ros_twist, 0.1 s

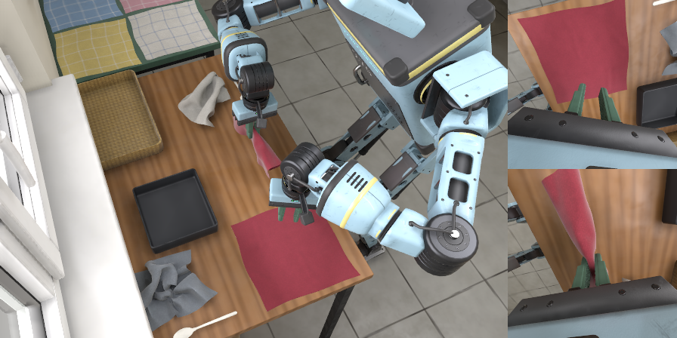R 433 -54 93, 5 0 -100, 100 0 5, 10. L 469 243 133, 8 -1 -100, 90 -43 8, 26. Base. Camera 769 722 1148, -23 -52 -83, -92 40 0

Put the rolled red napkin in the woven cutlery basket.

right_twist: {linear: {x: 0.063, y: -0.079, z: 0.062}, angular: {x: 0.00, y: -0.06, z: -0.03}}
right_gripper: {position: 0.009}
left_twist: {linear: {x: 0.000, y: 0.000, z: 0.000}, angular: {x: 0.00, y: 0.00, z: 0.00}}
left_gripper: {position: 0.026}
cmd_vel: {linear: {x: 0.000, y: 0.000}, angular: {z: 0.00}}
